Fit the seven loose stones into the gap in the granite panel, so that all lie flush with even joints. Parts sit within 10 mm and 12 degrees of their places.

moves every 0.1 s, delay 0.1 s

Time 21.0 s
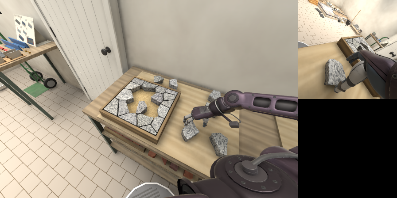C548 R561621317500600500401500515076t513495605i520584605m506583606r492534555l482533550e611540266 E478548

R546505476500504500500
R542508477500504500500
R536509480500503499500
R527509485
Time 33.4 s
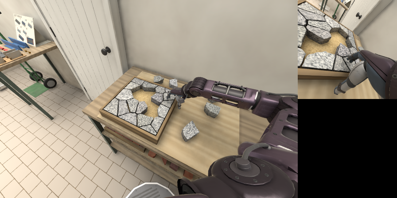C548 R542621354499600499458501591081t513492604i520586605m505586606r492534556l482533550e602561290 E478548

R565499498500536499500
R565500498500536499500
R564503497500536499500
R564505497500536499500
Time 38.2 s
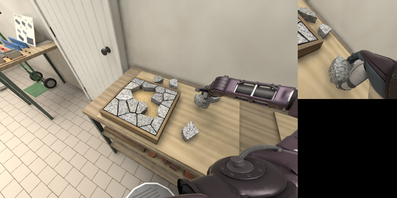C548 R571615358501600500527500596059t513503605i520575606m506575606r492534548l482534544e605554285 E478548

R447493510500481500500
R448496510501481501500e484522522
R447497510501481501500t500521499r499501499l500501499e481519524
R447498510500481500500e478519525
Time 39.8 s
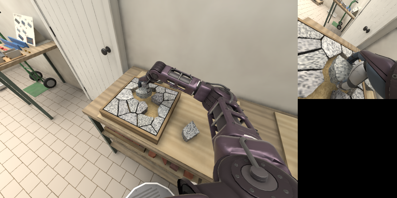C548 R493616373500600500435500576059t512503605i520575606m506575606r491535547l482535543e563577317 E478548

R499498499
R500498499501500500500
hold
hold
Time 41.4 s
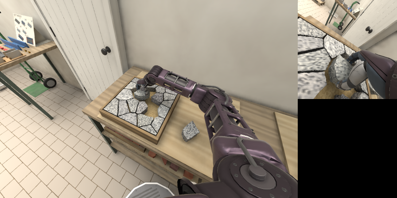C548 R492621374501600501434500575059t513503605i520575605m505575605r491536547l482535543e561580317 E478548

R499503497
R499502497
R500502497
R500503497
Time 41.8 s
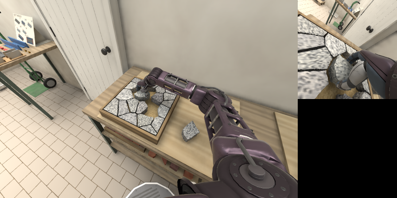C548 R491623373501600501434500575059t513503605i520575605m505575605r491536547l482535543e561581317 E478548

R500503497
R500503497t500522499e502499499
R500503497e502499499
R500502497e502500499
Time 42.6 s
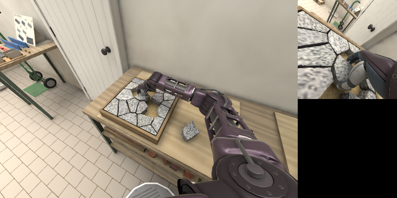C548 R492628372501600502435499576059t512503605i520575605m505575605r491536547l482535543e562583315 E478548

hold
hold
hold
hold
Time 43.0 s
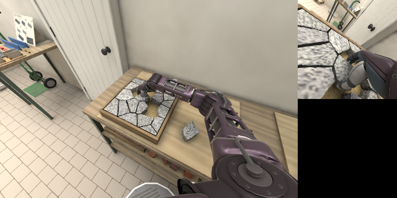C548 R492629372501600502435499576059t512503605i520575605m505575605r491536547l482535543e562583315 E478548

hold
R500497497
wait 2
R500497499
hold
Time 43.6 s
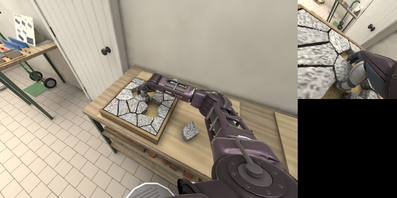C548 R492629372501600502435499576059t512503605i520575605m505575605r491536547l482535543e562583315 E478548

hold
R500498498t500511500i500495500m500495499
R500497498t501500500i500499500m500499500
Rt500498500i500502500m500502500
Rt500496500i500504500m500504500
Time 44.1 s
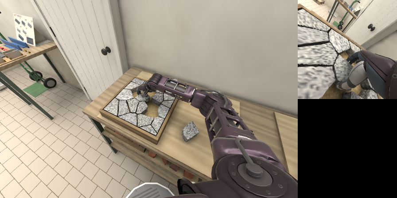C548 R492629372501600502435499576061t512502605i520575605m505575605r491536547l482535543e562583315 E478548

Rt499496500i500505500m500505500
Rt500497500
Rt500499500i500504500m500503500r500500501l500499503
Ri500502500r500498505
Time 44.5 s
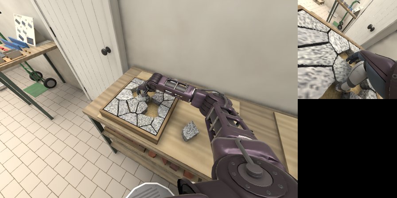C548 R492629372501600502435499576071t512497605i520580605m505580605r491536547l482535543e562583316 E478548

Rr500499504l501498505
R499500499l500500503
Rr500498503l500500502
Rr500498503l500500501
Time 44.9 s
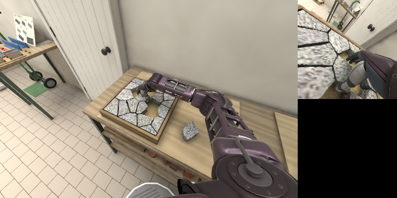C548 R492629372501600502435499576072t512497605i520582605m505582605r491535551l482533547e562583316 E478548

Rr500499503l500500501
hold
Rl500500501
R500496498t500495499i499504500m500506500r500501501
R500490498
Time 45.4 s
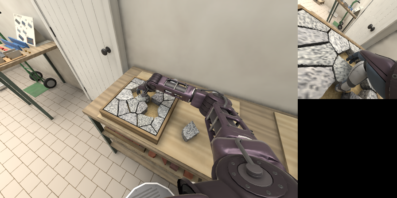C548 R492629372501600502435499576072t512497605i520582605m505582605r491533555l481534549e562583316 E478548

R505485499i500504500
R516484501500501499500
R528485501
R539489502501502498500
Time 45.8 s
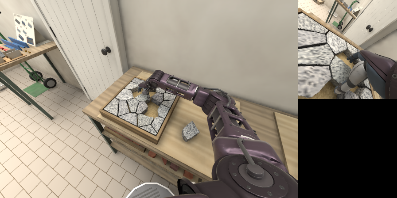C548 R497623372502600502435500576081t512492604i520587605m505587605r491534555l481534549e568579315 E478548

R547494502501503498500
R552497502501503498500
R553499502501503498500
R553499503501503497500
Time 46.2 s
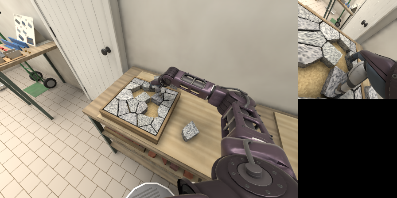C548 R517621374504600503438500578081t512492604i520587605m505587605r491534555l481534549e581575309 E478548

R553499503501503497500
R553499503501503498500
R553500502501504498500
R552500502502503497500
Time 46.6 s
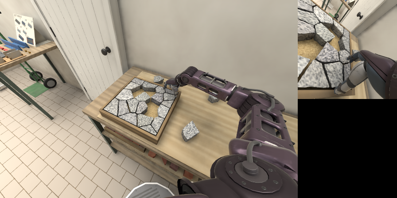C548 R536621375507600504441501581081t512492604i520587605m505587605r491534555l481534549e589571303 E478548

R552500503502503497500
R552499503501503498500
R552499503501503498500
R552499503501503498500
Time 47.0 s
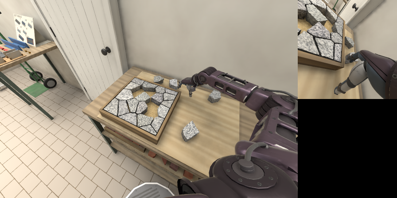C548 R562621377511599506445501584081t512492604i520587605m505587605r491534555l481534549e598565295 E478548

R553499503502504497500
R553500503502504497500
R552501503502503498500
R552503503501503498500
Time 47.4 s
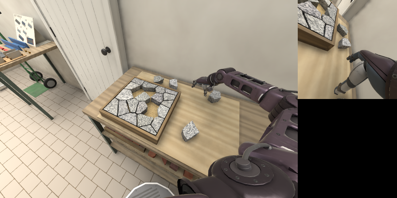C548 R582621379514599508449501586081t512492604i520587605m505587605r491534555l481534549e600563292 E478548

R549506503501503497500
R543509502501502497500
R535509502501502498500
R526509501501502499500e492507509
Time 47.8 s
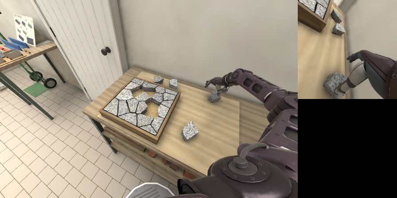C548 R603624380517598509453500588081t512492604i520587605m505587605r491534555l481534549e599565293 E478548

R515505500501501499500
R506501500
hold
hold
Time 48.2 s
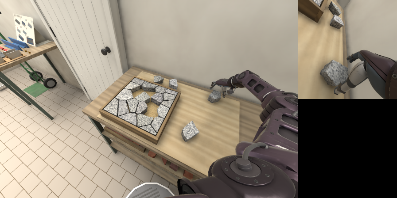C548 R610626381518598509454500589081t512492604i520587605m505587605r491534555l481534549e597566295 E478548

hold
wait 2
R498498499
hold
hold
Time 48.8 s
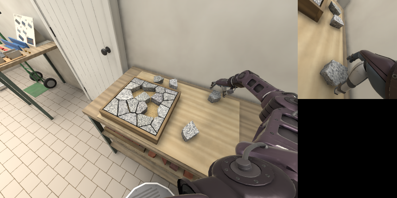C548 R610626381518598509454500589081t512492604i520587605m505587605r491534555l481534549e597566295 E478548

hold
R499506499t500505501i500499500m500499500l501499501
R499513499t500510502i499497501m500496500r500500499l501499500
R499516499t500504501i500499500m500499500r500499500l501499501
R499514500t500498500i500498500m500498500r500499500
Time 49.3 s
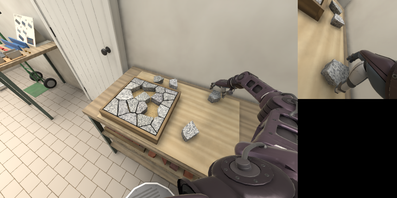C548 R611629381518598509454500589077t512496605i520586605m505586605r491534555l482533550e596568296 E478548

R499510499i500501499r500500501
R498506499
hold
R499500499
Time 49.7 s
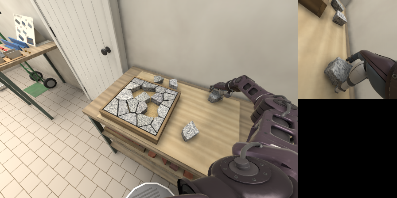C548 R610634381518598509454500589076t512494605i520582606m505584605r492534556l482532550e594571297 E478548

hold
Rr500500499
hold
Rt501511500i500493499m500488500
hold
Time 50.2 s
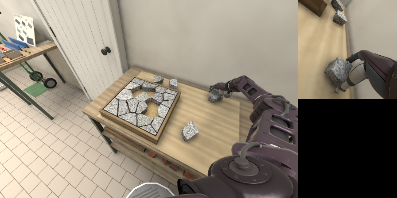C548 R611634381518598509454500589073t512497605i520582606m505582605r492534555l482532550e594571298 E478548

Rt500510500i500493499m500488500
Rt500496499i501492499m500501500
Ri500489500
Ri500489500
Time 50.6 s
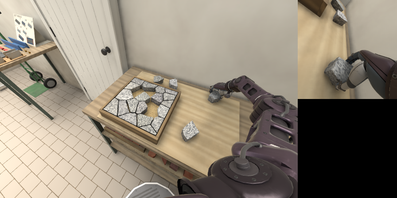C548 R611634381518598509454500589063t513498604i520571605m505578606r492534555l482532550e594571298 E478548

Rt500510501i500499500m500496500l500500499
R499499498t500519501i499497500m500491499r500500498l500500498
Rt501526499i499494499m500488498l501500498
Rt501523499i499490499r500500497l501500498
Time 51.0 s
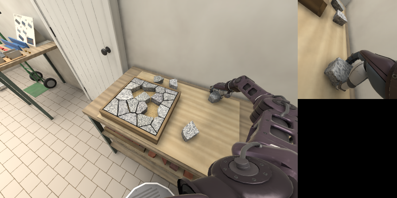C548 R611634381518598509454500589058t513502605i520571605m506576605r492533554l483532549e594571298 E478548

Ri499488499m499488499l501500498
Rr500500498
R499495498r500500498l500500498
R499488498m500488498r500500498l500500498
R499478498
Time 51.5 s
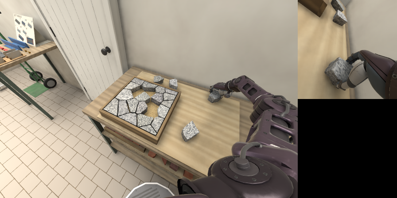C548 R610633381518598509454500589058t514502605i520571605m505575606r492533551l483533546e595570297 E478548

R499469498t499521499r500500498l500501498
R498463498
R498460499
R499460499r500501499l500501499
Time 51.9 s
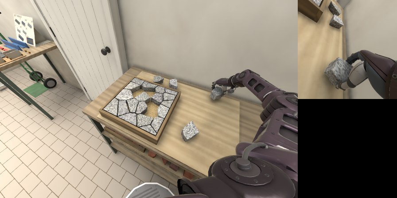C548 R610623381518598509454500589058t514502605i520570605m505575605r492533549l482533544e598565294 E478548

R499461499
R498461498
R498461498
R499464498t499521499m500489499r500501499l500501499
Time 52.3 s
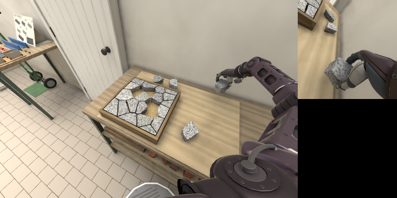C548 R610608381518598509454500589058t513502605i520570605m505575605r492534548l482534543e600559292 E478548

R499467499
R499473499
R498480499
R498487498r499501499
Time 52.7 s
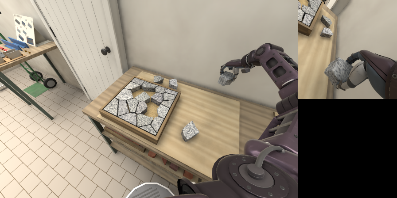C548 R611594381518598509454500589058t513502605i520570605m506575605r492535547l482535543e600556293 E478548

hold
hold
hold
hold
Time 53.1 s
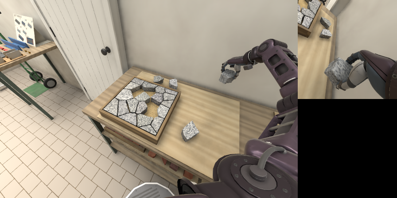C548 R610592381518598509454500589058t513502605i520570605m506575606r491536547l482535543e600556293 E478548

hold
hold
hold
B502501500
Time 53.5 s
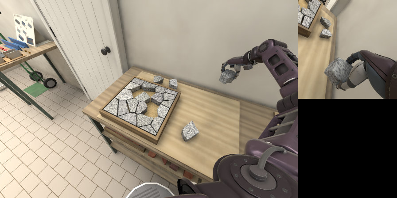C548 R610592381518598509454500589058t513502605i520570605m506575606r491536547l482535543e600556293 E478548

B507506500
B514512500
R495497500500501499500 B522519500
B529525500
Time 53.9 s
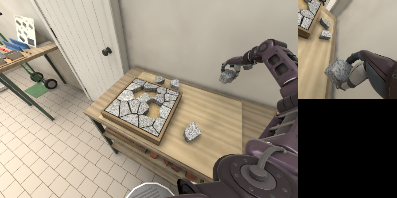C548 R610592381518598510454500589058t513502605i520570606m506575606r491536547l482535542e600556292 E478548

B535530501
R497499500 B540535501
B544538500
B547541500
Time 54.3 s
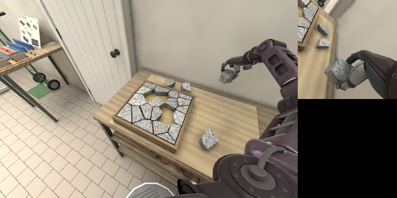C548 R610592381519598509455500589058t513502605i520570606m506575606r491536547l482535542e600556292 E478548

B550543500
B551544501
B551544501
B550543500
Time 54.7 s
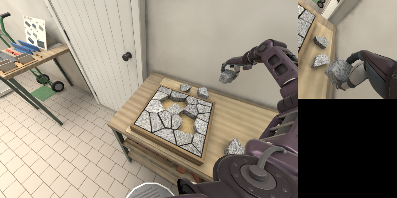C548 R610592381519598509455500589058t513502605i520570605m506575606r491536547l482535542e601556292 E478548

B548541500
B544538500
B540534500
B535530500
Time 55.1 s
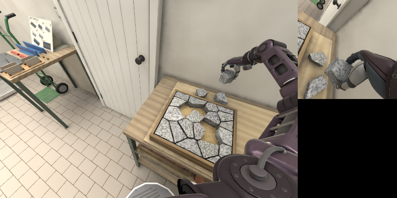C548 R611592381519598509455500589058t513502605i520570605m506575606r491536547l482535542e601556292 E478548

B529525501
B522519501
B515513500
R500497497 B507506500
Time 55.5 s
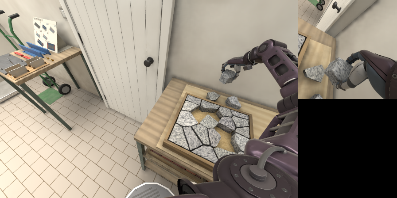C548 R611592381519598509455501589058t513502605i520570606m506575606r491536547l482535542e601556292 E478548

hold
hold
hold
hold
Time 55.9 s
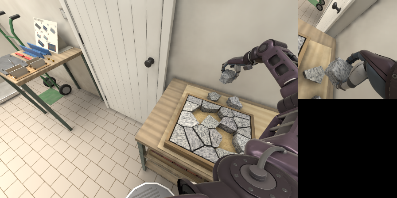C548 R610592381519598509455500589058t513502605i520570606m506575606r491536547l482535542e600556293 E478548

hold
hold
hold
hold
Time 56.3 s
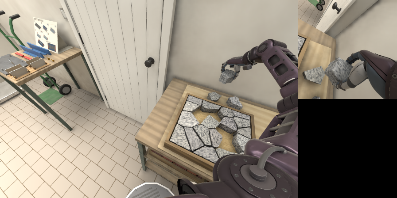C548 R610592381519598509455500589058t513502605i520570606m506575606r491536547l482535542e600556292 E478548

R498500498
R498506498e499509501
R498514498e499517501
R499521499e499520501
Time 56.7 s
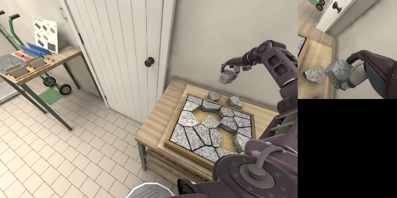C548 R610593381519598509455500589058t513502605i520570606m506575606r491536547l482535542e600556292 E478548

R499521499e499519501
R499516498e500518501
R498515498e499519501
R498514498t498521498i500489499e499519501
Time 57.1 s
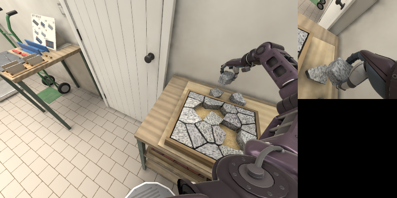C548 R610594381519598509455500589058t513502605i520570605m506575606r491536547l482535542e600555292 E478548

R498514498e499518501
R499513498e500517502
R499511498e499518502
R499505498t501521499i499490499e499514502
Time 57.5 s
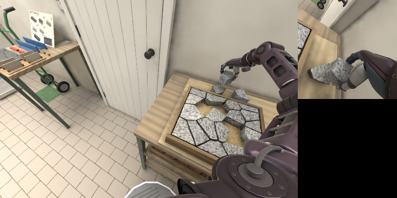C548 R610594381519598509455500589058t511502604i521570606m506575606r491536547l482535542e600555292 E478548

hold
hold
R498498499
hold
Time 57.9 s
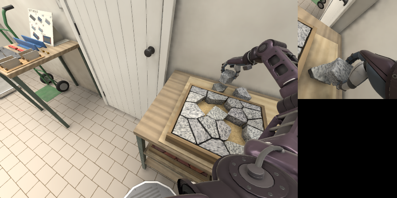C548 R610592381519598509455500589058t512502604i521570606m506575606r491536547l482535542e600556292 E478548

Rt502521499m499488498
E496500
E478503
E447507
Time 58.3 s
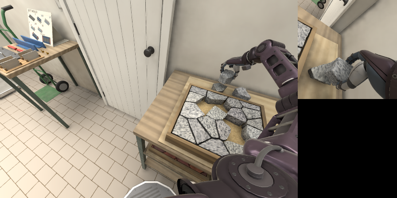C548 R609593382519598509454500589058t513502604i521570605m506575605r491536547l482535542e600556294 E477548

R499497498 E413511
E386514
E372516
E373516
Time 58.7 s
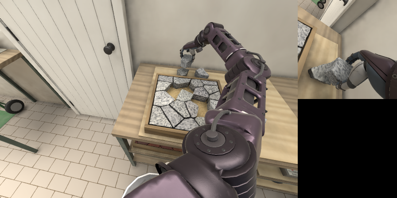C551 R532592414513598516420500560058t513502604i520570605m506575605r491536547l482535542e562555330 E452551

E391514
E422509
hold
hold
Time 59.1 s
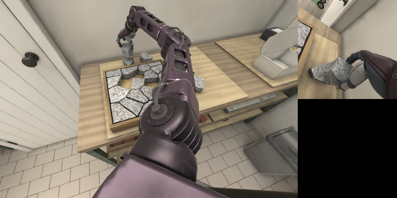C554 R463591413506598520404500526058t513502604i520570605m506575605r491536547l482535542e521554346 E430554

hold
hold
hold
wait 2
R508498489500508500500
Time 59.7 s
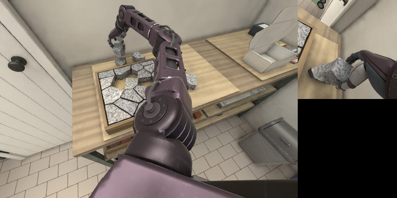C554 R456591412505598520403500523058t513502604i520570605m506575605r491536547l482535542e517554347 E428554

R516498478500516500500
R525498466500524500500e549470489
R530499458500530500500e548465483
R533501453500534501500
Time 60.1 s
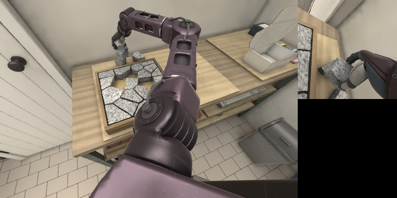C554 R463591402511598519412501547058t513502604i520570605m506575605r491536547l482535542e530546345 E428554

R534501452499536500500
R534501452499537500500
R535501453500537500500
R536502452500538500500
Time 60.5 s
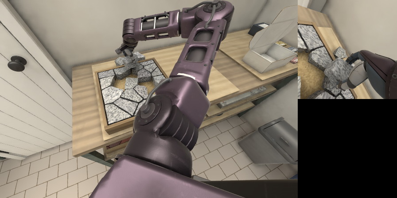C554 R480592380518598510452500588058t514502604i520570605m505575605r491536547l482535542e546531335 E428554

R535502454500537500500e503478490
R532501458499534499500e495470491
R527501464499530499500e490468492
R520500472499523499500e489474494
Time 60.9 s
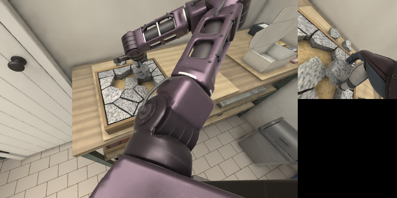C554 R494594363520598500499500600058t514502604i520570605m505575605r491536547l482535542e546520331 E428554

R514500480500516499500e491482496
R507499489e494490498
R502499496500503499500
hold
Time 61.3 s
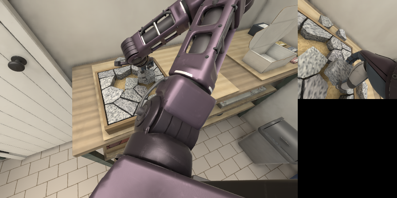C554 R498594357521598497513500599058t514502604i520570605m505575605r491536547l482535542e544515330 E428554

hold
hold
hold
hold
R499498500t499521499m499489499
